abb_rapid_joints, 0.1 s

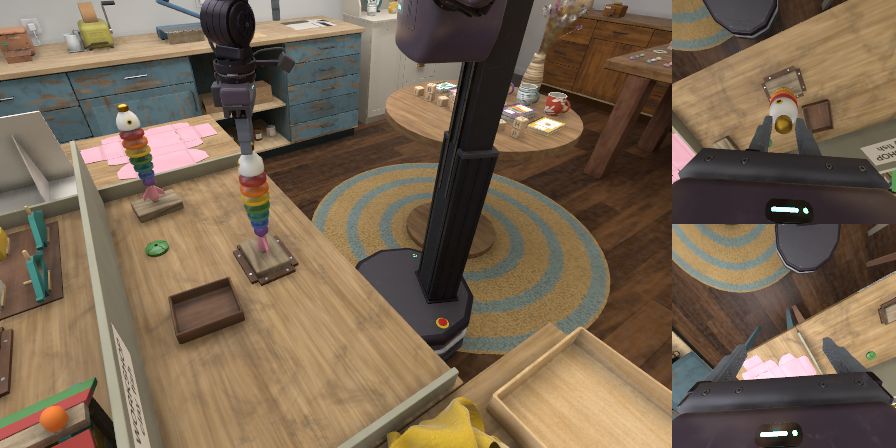R joints -35 138 50 109 -79 36 146, 460 -219 448, 1 -1 -100, -1 100 -1, 110. L joints 116 51 -121 91 -79 15 125, 524 341 307, 0 0 -100, 2 100 0, 33. Torso joints 861. Camera 434 1018 626, -10 -78 -61, -99 12 0
T_ROB_R: MoveAbsJ [-34.5,137.6,49.7,109.2,-78.6,35.9,146.1], vmax, fine, tool0;
T_ROB_R: g_MoveTo 110.0;
T_ROB_L: MoveAbsJ [115.9,51.4,-121.4,90.7,-79.0,14.9,125.3], vmax, fine, tool0;
T_ROB_L: g_MoveTo 32.8;
Set_torso [861.3];

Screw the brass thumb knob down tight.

T_ROB_L: g_MoveTo 18.8;
